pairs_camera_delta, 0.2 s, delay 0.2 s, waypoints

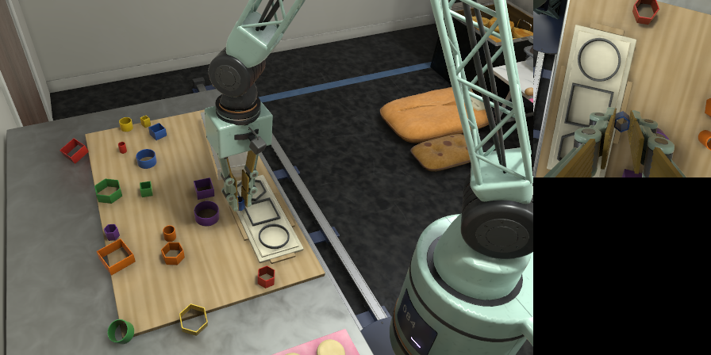R -62 47 1150, -2 75 66, -90 28 -34, 19. Base. Camera 925, 1 -73 -68

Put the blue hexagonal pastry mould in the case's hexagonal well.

position x=+11 y=-35 z=+40 rotation rx=+1.5 ry=-0.9 rz=-1.4 grip=-8 | base forward=+0 left=+0 turn_left=+0.0
